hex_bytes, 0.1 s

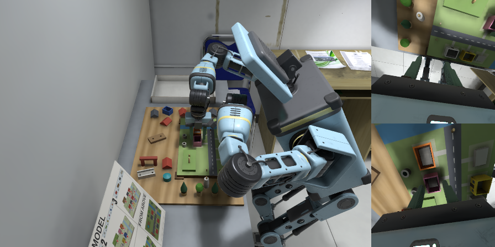R 46 879 1072, 0 100 0, 100 0 -2, 45. L 170 791 891, 0 100 0, 3 0 100, 55. Base. Camera 952, -1 60 80, 100 1 0

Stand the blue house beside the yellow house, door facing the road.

8447D77E58017FD83A7438008008008008008007FE800800800
